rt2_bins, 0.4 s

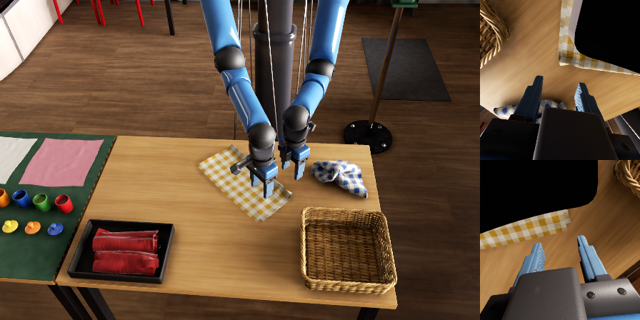R 596 48 143, 0 0 -100, 67 74 0, 52. L 505 136 143, 0 0 -100, -67 -74 0, 50. Base. Camera 1449 165 1156, -68 -15 -72, -18 98 -3

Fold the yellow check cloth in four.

0 132 132 128 128 129 134 115 128 129 129 127 129 134 118 128 128 128
